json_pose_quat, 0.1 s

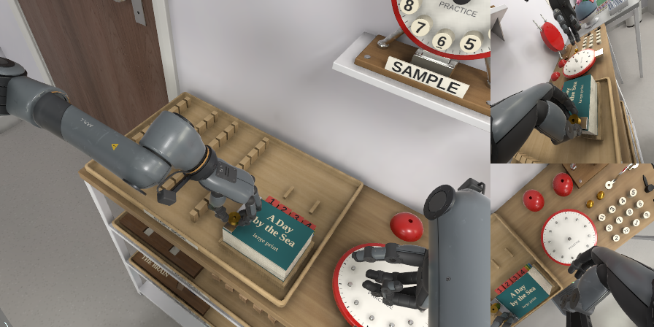R 533 -314 168, -28 81 -52, 16 -50 -85, 45, tips 17 16 123, 26 78 125, 6 78 124, -13 40 66. L 490 -59 101, 0 1 -100, -63 77 1, 17, tips 17 -30 124, 25 -64 124, 6 -63 124, -13 -41 57. Base. Camera 193 -340 727, 50 43 -75, 67 -74 2
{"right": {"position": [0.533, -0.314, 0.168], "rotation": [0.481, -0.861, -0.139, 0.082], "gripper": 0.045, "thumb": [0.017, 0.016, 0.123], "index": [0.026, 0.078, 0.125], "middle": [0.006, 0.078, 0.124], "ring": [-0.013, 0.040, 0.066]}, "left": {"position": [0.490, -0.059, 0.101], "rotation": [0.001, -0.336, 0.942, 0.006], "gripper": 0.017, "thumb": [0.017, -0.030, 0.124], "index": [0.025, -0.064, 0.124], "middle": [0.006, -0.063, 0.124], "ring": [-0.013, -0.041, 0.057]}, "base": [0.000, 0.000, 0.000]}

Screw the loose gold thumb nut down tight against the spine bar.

{"right": {"position": [0.534, -0.314, 0.168], "ring": [-0.013, 0.040, 0.067]}, "left": {"position": [0.492, -0.059, 0.099], "rotation": [0.001, -0.137, 0.991, 0.001], "gripper": 0.002, "thumb": [0.017, -0.044, 0.120], "index": [0.024, -0.058, 0.122], "middle": [0.006, -0.060, 0.123], "ring": [-0.013, -0.043, 0.056]}}
